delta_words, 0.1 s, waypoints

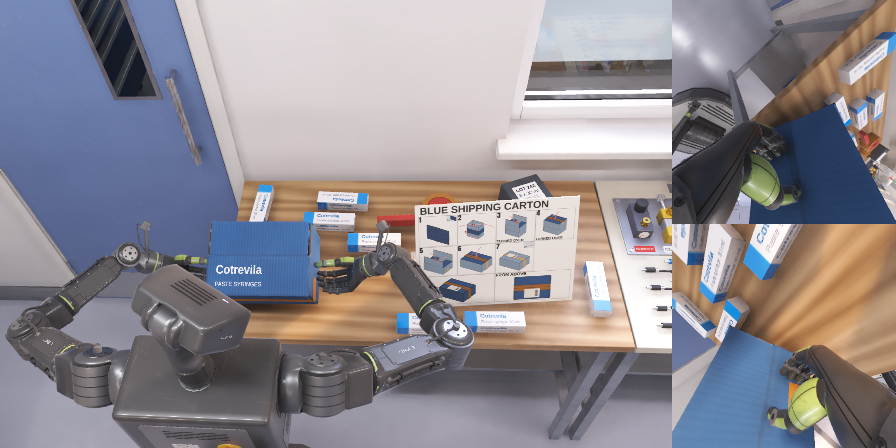R -138 1386 932, -100 2 5, 2 99 15, 49, tips 15 15 124, 21 79 125, 4 79 125, -12 79 122, -28 82 109. L -434 1377 949, 100 -1 -4, -1 -99 -16, 50, tips 15 -14 124, 21 -79 125, 4 -80 126, -12 -80 122, -28 -82 109. Base. Camera 2331, -5 79 62, 100 7 0

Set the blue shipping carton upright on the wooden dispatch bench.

R left 5 up 7 near 1 tipaway 13 open 1t501498500i500499500m500500500r500501500l500500500 L right 6 up 5 tipaway 13 close 3t500497500i500499500m499500500r500500500 B500500500
